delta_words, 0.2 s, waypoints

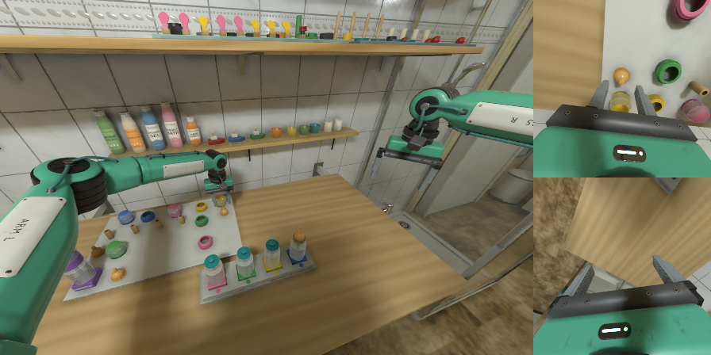R 376 291 426, 0 100 0, -87 0 49, 110. L -196 523 593, 0 100 0, -96 0 -28, 49. Base. Camera 1459, 0 55 83, 100 0 0

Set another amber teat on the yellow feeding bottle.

L right 1 down 22 near 1 B500500500
